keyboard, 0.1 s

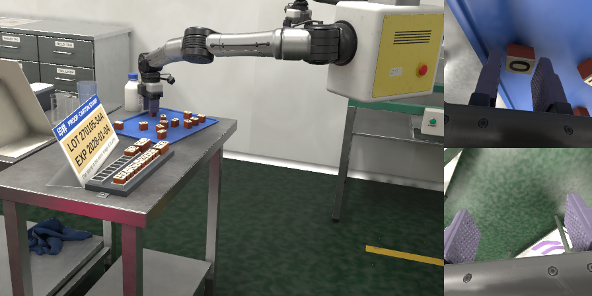R 319 272 2099, 0 100 0, 86 0 51, 94. L -243 535 1851, 0 100 0, 59 0 -81, 35. Base. Camera 572, 2 35 94, 100 -5 0

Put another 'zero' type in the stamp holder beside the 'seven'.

-
